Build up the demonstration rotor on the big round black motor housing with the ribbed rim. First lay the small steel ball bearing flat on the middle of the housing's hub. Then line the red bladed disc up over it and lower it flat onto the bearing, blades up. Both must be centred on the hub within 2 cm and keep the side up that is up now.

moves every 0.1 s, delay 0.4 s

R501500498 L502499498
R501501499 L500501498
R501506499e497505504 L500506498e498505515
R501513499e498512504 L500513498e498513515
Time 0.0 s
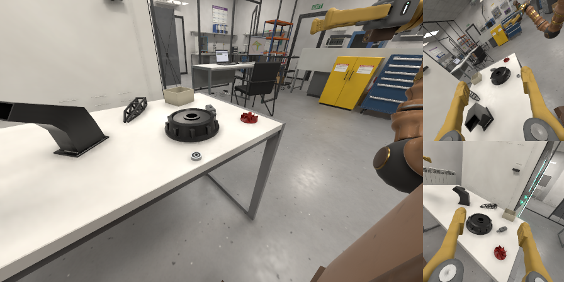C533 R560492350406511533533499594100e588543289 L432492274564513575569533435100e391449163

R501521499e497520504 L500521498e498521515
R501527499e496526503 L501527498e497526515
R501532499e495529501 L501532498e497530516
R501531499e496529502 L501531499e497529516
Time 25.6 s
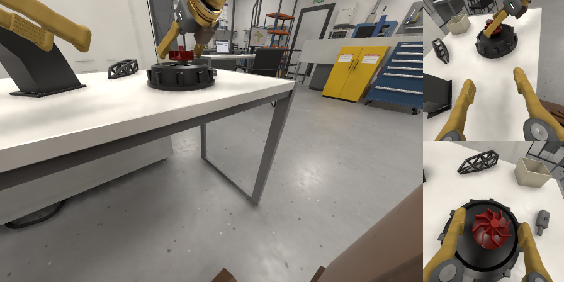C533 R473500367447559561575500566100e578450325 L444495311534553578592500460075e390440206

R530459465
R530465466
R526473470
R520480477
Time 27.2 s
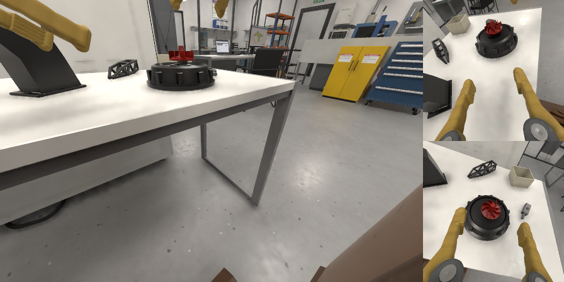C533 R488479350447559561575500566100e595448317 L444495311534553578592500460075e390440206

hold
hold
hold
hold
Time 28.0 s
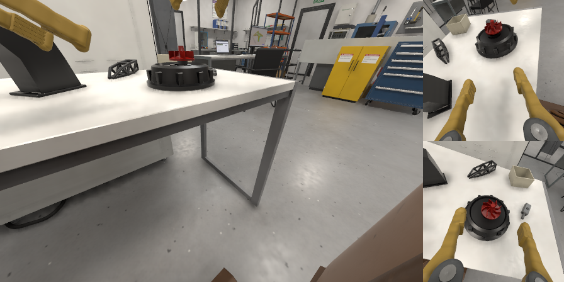C533 R488479350447559561575500566100e595448317 L444495311534553578592500460075e390440206

hold
hold
hold
hold
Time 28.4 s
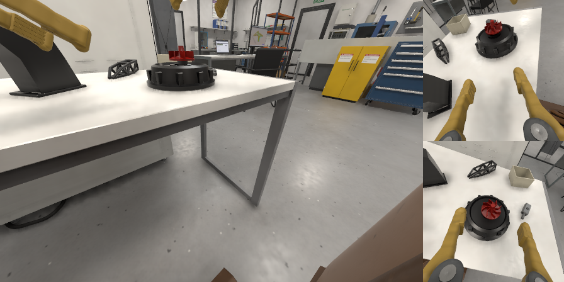C533 R488479350447559561575500566100e595448317 L444495311534553578592500460075e390440206

done
